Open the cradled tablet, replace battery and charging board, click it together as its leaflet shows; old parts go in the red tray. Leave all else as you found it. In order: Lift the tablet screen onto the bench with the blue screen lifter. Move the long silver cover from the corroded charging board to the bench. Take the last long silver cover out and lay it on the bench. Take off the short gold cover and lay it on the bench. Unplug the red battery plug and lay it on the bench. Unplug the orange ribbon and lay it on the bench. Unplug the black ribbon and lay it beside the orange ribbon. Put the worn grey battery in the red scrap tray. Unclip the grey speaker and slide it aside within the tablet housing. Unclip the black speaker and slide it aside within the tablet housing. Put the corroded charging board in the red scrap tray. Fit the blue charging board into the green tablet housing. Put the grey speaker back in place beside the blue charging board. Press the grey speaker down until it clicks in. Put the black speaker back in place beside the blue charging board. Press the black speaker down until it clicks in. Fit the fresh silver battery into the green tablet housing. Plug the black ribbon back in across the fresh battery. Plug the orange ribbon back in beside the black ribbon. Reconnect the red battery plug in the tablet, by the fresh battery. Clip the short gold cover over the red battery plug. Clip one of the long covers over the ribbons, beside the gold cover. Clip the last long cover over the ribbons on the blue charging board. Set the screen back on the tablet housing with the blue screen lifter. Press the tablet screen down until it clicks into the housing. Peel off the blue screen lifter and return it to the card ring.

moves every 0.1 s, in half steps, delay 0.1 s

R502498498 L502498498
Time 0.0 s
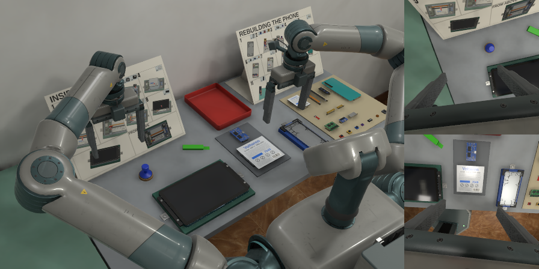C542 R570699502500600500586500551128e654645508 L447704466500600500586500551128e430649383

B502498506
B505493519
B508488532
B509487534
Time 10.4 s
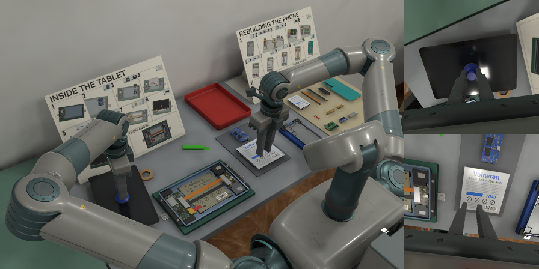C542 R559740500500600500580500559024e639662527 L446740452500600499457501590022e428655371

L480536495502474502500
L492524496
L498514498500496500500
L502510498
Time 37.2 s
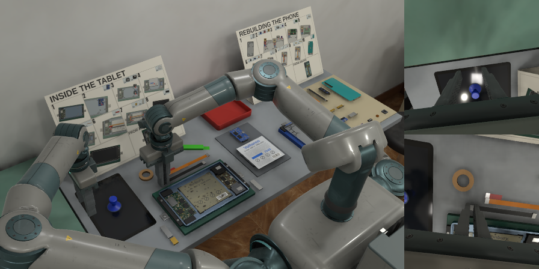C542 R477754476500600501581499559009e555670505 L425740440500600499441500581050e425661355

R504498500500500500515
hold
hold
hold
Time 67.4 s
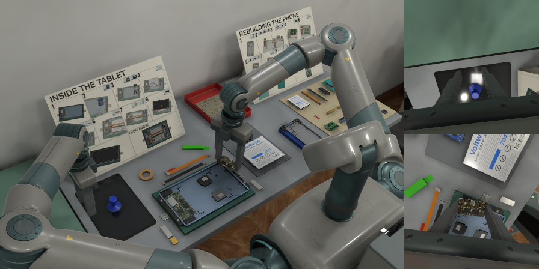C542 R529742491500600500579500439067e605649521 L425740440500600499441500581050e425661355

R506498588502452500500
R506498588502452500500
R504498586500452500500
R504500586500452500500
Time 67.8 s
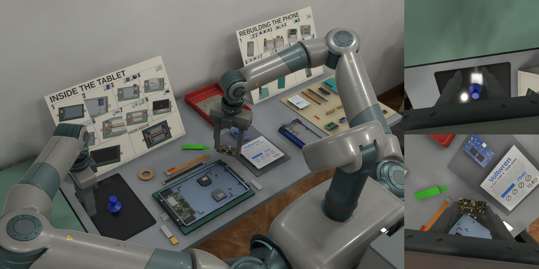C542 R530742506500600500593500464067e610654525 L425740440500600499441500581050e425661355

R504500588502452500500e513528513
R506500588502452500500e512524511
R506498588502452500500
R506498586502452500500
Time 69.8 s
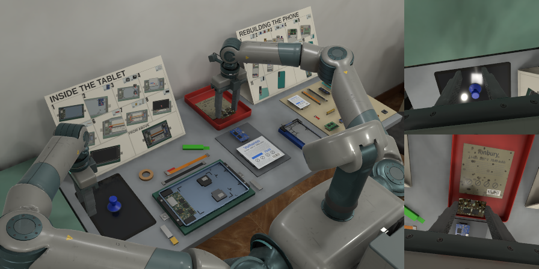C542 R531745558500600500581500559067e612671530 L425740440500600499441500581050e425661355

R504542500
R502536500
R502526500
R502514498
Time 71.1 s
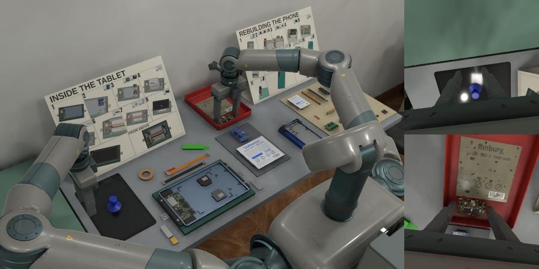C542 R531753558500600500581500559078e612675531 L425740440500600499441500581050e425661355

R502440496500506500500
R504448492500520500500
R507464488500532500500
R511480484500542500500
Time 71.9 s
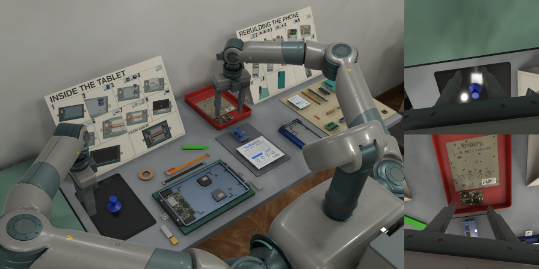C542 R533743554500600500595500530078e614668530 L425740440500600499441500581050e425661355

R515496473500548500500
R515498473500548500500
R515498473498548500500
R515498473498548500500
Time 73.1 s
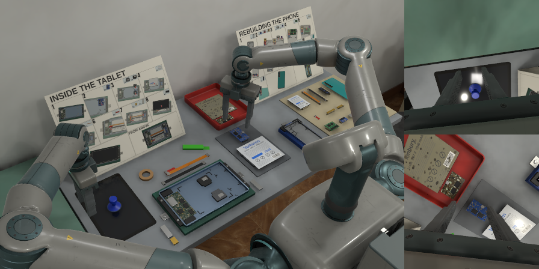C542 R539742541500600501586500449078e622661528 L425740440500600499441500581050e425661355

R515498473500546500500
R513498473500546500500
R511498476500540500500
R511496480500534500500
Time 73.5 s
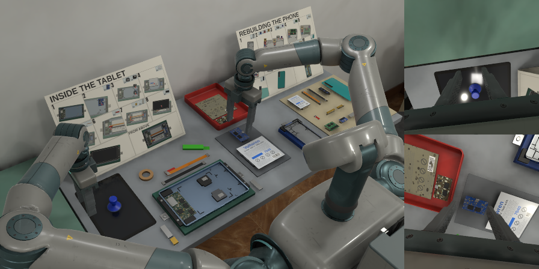C542 R542742537500600500569500428078e625659527 L425740440500600499441500581050e425661355

R509498486500524500500
hold
hold
hold
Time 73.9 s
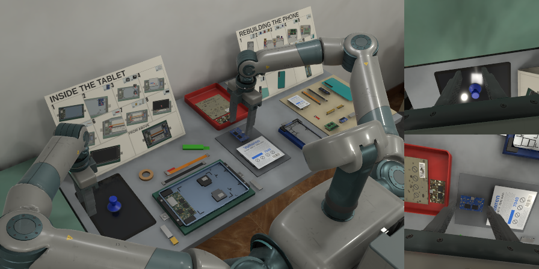C542 R543742535500600500559500419078e626658527 L425740440500600499441500581050e425661355

hold
R502510498
R502522498
R502534498500498500500
R500536500
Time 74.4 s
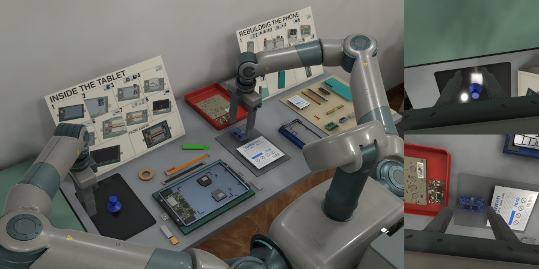C542 R543745535500600500559500419078e626659527 L425740440500600499441500581050e425661355

R500534498
R502528498
R502518498
hold
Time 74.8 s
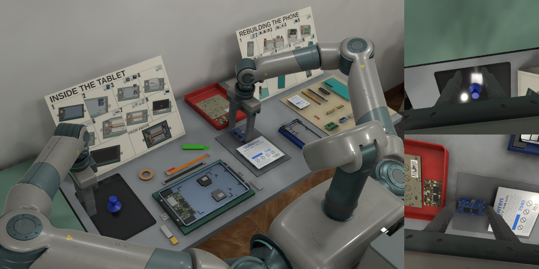C542 R543750535501600500560500420078e625662528 L425740440500600499441500581050e425661355

hold
hold
R502498498500500500460
R502498498500500500460
R502498500500500500460
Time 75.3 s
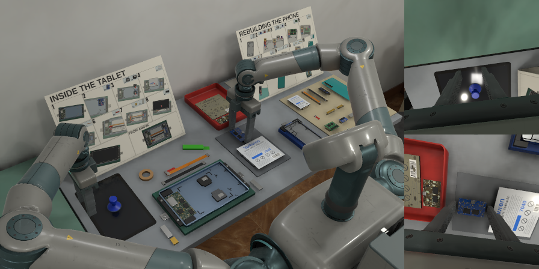C542 R543751535500600500560500420073e625662529 L425740440500600499441500581050e425661355

R502500500500500502490
R502498500500500502490
R502490498500500500490
R500480494
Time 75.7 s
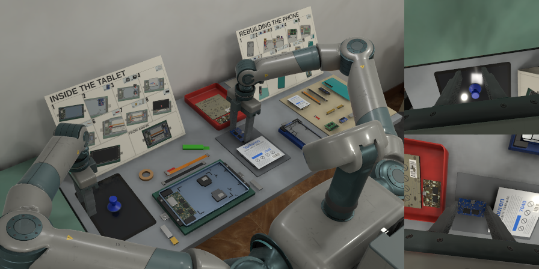C542 R543751535500600500560500420067e625663529 L425740440500600499441500581050e425661355

R493464472e490476492
R486456445e485464487
R480464411
R475478389
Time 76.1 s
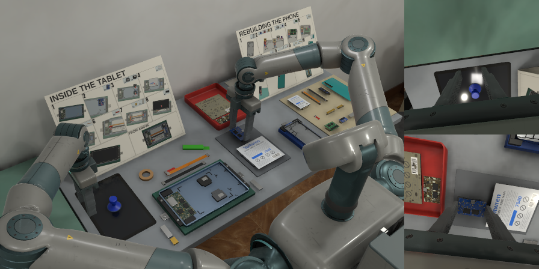C542 R542747532500600500560500420067e625659527 L425740440500600499441500581050e425661355

R471492375
R470496371
R470498369e437472485
R470498367e429470481
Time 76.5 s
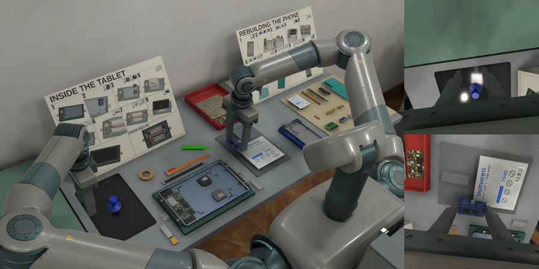C542 R537744512501600501560500420067e618654525 L425740440500600499441500581050e425661355

R470498367e423470477
R470500371e419476474
R473510387e423484477
R480520409
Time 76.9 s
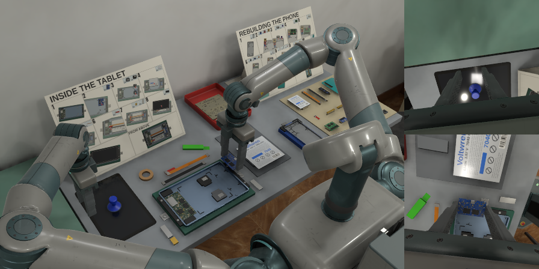C542 R532744490501600501560500420067e605648521 L425740439500600499441500581050e425661355

R489526441
R495526470
R500518490
hold
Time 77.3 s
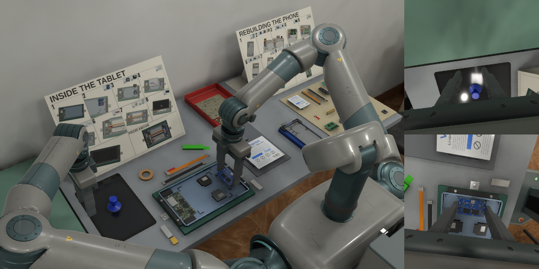C542 R529748478501600500560500420067e596648518 L424740439500600499441500581050e425661355

hold
hold
R502502500492500504500
R500506500486500505500
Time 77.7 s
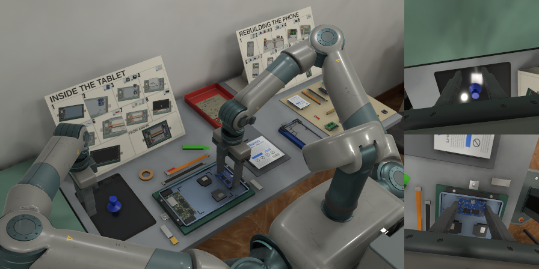C542 R529749478501600500560500420067e596648519 L425740440500600499441500581050e425661355

R502506500486502505500
R502504500
R506502502
R508500502
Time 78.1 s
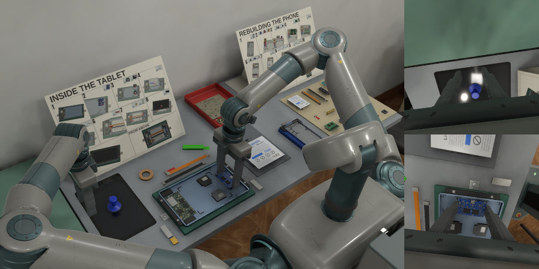C542 R529750478498600493559496419067e599652521 L425740440500600499441500581050e425661355

R508502504504498496500
R506502502506500490500
R502502502506500490500
R500502504
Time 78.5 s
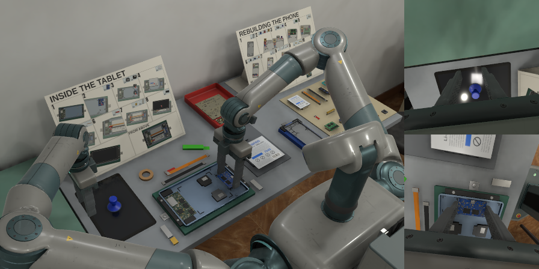C542 R529750478499600495560496420067e598652521 L425740439500600499441500581050e425661355

R500502506
R498502508
R498502506504500502500
R500502504506500502500
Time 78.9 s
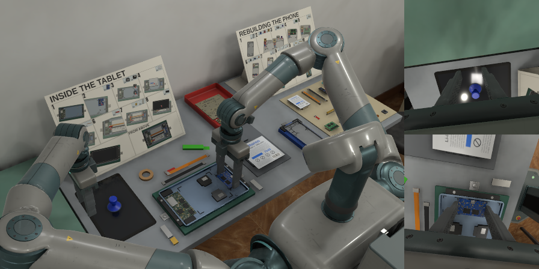C542 R529750479502600496559496420067e596651520 L425740439500600499441500581050e425661355

R498502500506500504500
R498502498
hold
R502502498502500502500
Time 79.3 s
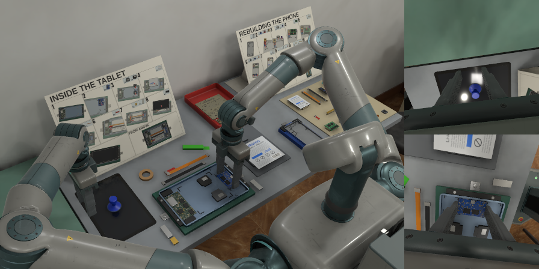C542 R529751479501600499559499419067e596651520 L425740440500600499441500581050e425661355

hold
hold
hold
hold
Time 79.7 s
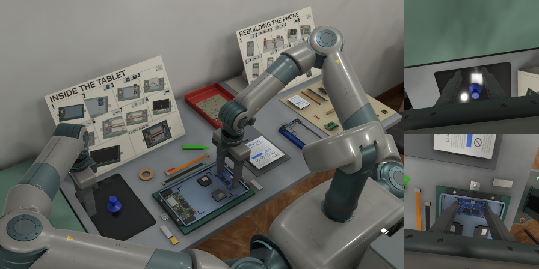C542 R529751479500600500559500419067e596650520 L425740440500600499441500581050e425661355

R502498500
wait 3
R502498500500500500510
R502498500500500500506
hold
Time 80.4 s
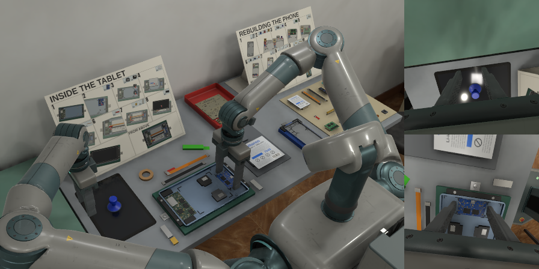C542 R529751479500600500559500420076e596650520 L425740440500600499441500581050e425661355

hold
R502494498
R502482498
R502472496502496500500
R500472496502482500500
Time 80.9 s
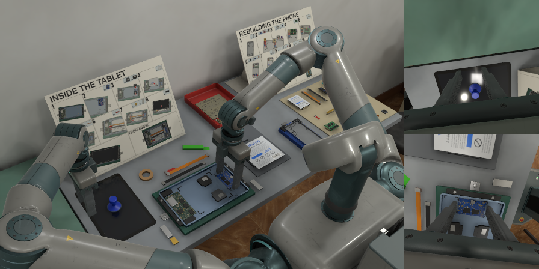C542 R529750479500600500559499420073e596650519 L425740440500600499441500581050e425661355

R498478492500468500500
R497484486500458500500
R495488482500452500500
R495490480500450500500
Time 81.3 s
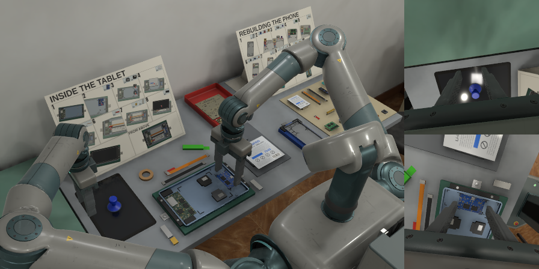C542 R528746478500600500570500429073e596649519 L425740439500600499441500581050e425661355

R493494478500450500500e484508499
R493496478500450500500e482508499
R493498478500450500500e480508499
R493498476500450500500e478512499
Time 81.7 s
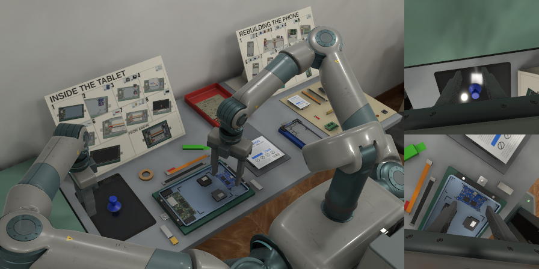C542 R527745474500600500588500452073e594650519 L425740440500600499441500581050e425661355

R493498476500450500500e478514499
R493500476500450500500e480514499
R493498478498448500500e482512499
R493498478498448500500e480514499
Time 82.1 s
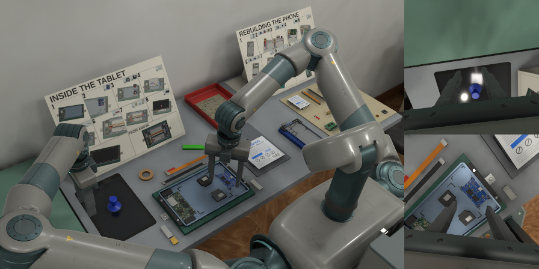C542 R525745470500600500598500480073e590651518 L425740440500600499441500581050e425661355

R493498478500450500500
R493500476500450500500
R493500476500450502500
R493500478500450500500
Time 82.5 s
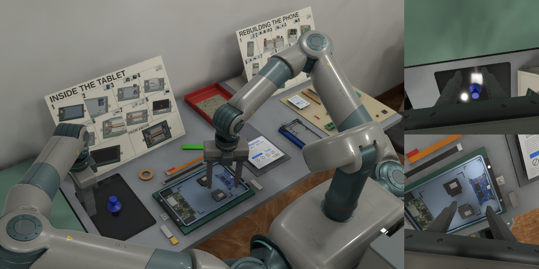C542 R524745466500600500600500509073e587653518 L425740440500600499441500581050e425661355

R493502478500450500500
R493504478500450500500
R495508480500452500500e480516499
R497510486500456500500e484516499
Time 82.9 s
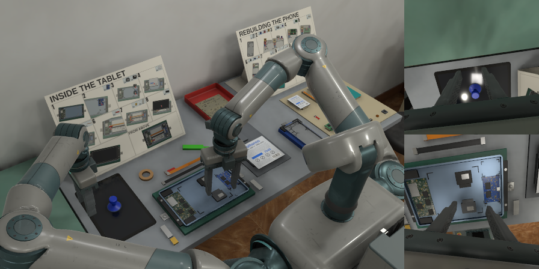C542 R522745463500600500593500538073e583656517 L425740440500600499441500581050e425661355

R498514490500464500500e488516501
R500518494
R502520496500490502500
R502514498
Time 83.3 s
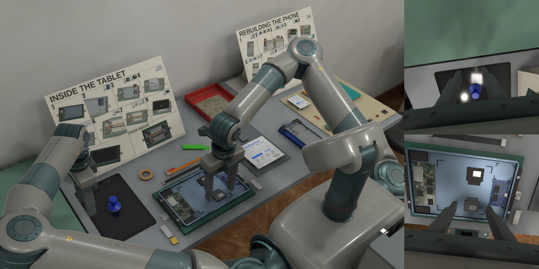C542 R522748461500600500582500557073e581658517 L425740440500600499441500581050e425661355

hold
R502500500500500500500
hold
R502498500
R502498500500500500460
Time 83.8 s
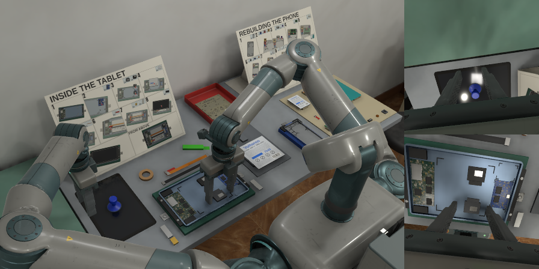C542 R522750460500600500581500558073e580660518 L425740440500600499441500581050e425661355

R502498500500500500460
R502498500500500500460
R502498500500500500490
R502498500500500500490
R502488500500500500490
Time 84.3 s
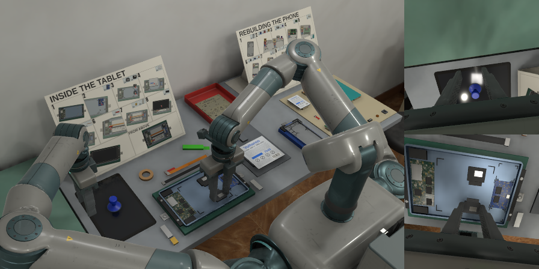C542 R521750461500600500581500558039e580660518 L425740440500600499441500581050e425661355

R506476500
R530466511
R561466525
R585482536500498500500e587492530
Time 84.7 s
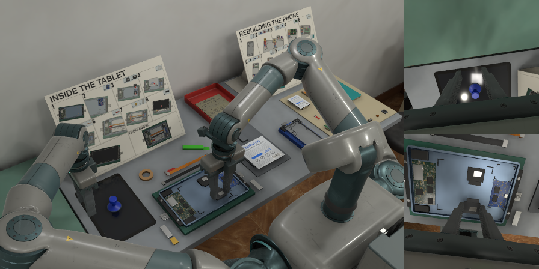C542 R522747461500600500581500558039e582658518 L424740440500600499441500581050e425661355

R590504538e591504534
R567520529
R537528516
R514522505
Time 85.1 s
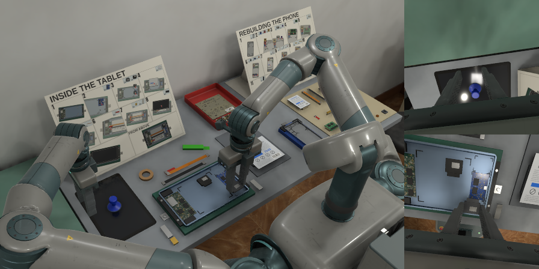C542 R536746467500600500581500559039e596658523 L425740440500600499441500581050e425661355

R504512500500500500500
hold
hold
R504500498500500500510
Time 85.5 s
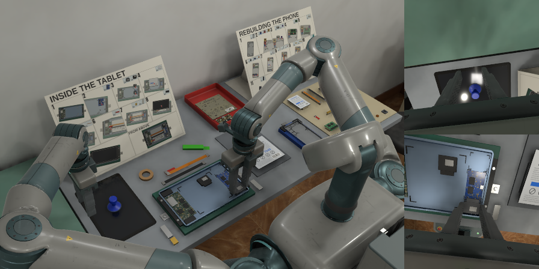C542 R537749468500600500581500559039e597659524 L424740439500600499441500581050e425661355

R504500498500500500507
hold
R502494498
R502490500
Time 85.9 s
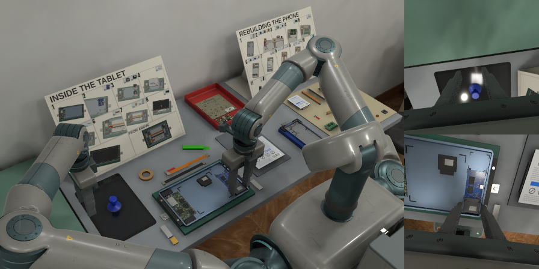C542 R537749468500600500581499559046e597659524 L425740440500600499441500581050e425661355

R517488513
R535492528
R539502530
R529510521
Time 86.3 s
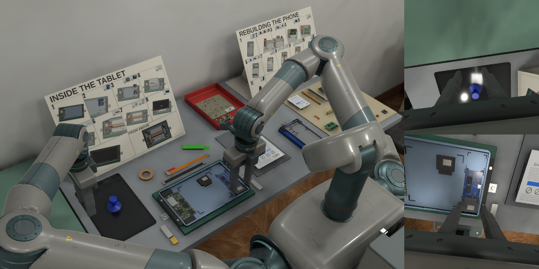C542 R539747469500600500581500559046e600659525 L424740439500600499441500581050e425661355

R516518511
R506524502e498514504
R504522500e496512504
Re492510502
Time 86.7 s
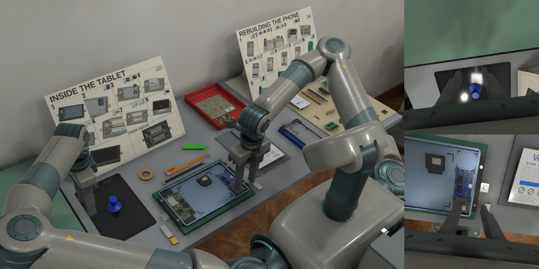C542 R542749472500600500581501559046e605661526 L425740439500600499441500581050e425661355

R504510500
R504498500
R504494500
hold
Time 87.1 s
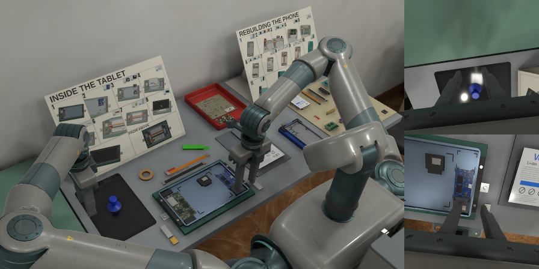C542 R542749472499600499581502559046e606661526 L425740440500600499441500581050e425661356

hold
hold
hold
hold
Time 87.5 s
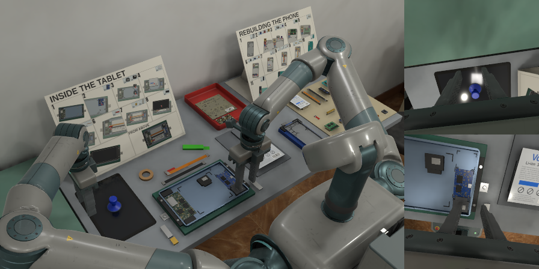C542 R543749472500600500581500559046e605660526 L425740440500600499441500581050e425661355

R502492500500500500503
R498486500
R474478505
R446476510
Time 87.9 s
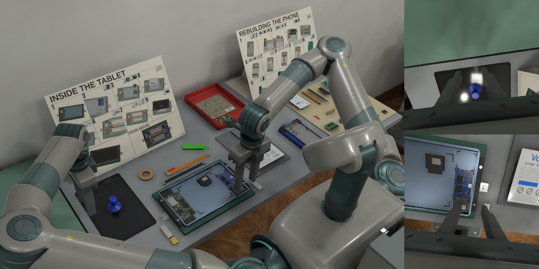C542 R542748472500600500581500559049e605660526 L425740440500600499441500581050e425661355

R415480514e441494485
R397490516e425500481
R387496517
R385500517
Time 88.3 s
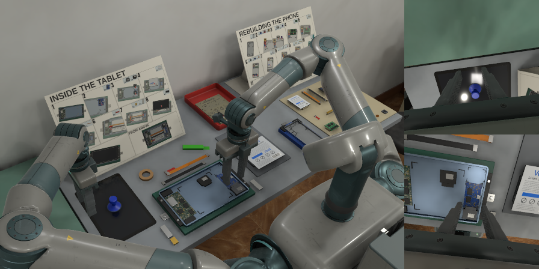C542 R531745474501600500581500559049e597659524 L425740440500600499441500581050e425661355

R399508516
R421520513
R452526508
R478526503
